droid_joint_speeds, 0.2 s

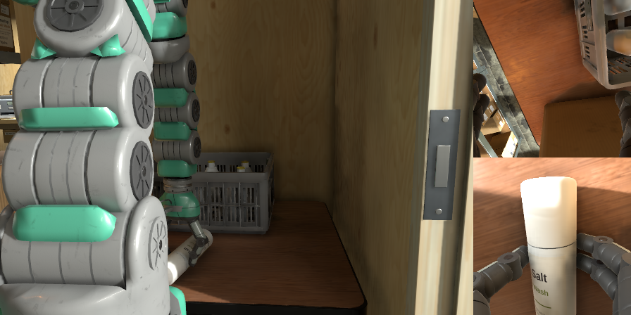R joints -9 10 -1 33 9 7 -82, 440 -142 750, -7 1 -100, 9 100 0, 41, tips 0 -29 145, 12 29 146, -12 29 146. L joints -9 12 5 15 -8 27 84, 677 191 983, 0 0 -100, -18 -98 0, 126, tips 0 75 145, 12 -74 147, -12 -74 147. Camera -276 -465 1113, 95 25 -19, 25 -97 -3

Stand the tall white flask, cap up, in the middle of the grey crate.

[0.12, 0.00, 0.00, 0.00, 0.06, -0.03, 0.09, 0.79, 0.000, 0.000, 0.000, 0.000, 0.000, 0.000, 0.000, 0.000, 0.000, 0.00, 0.00, 0.00, 0.00, 0.00, 0.00, 0.00, 0.00, 0.000, 0.000, 0.000, 0.000, 0.000, 0.000, 0.000, 0.000, 0.000]
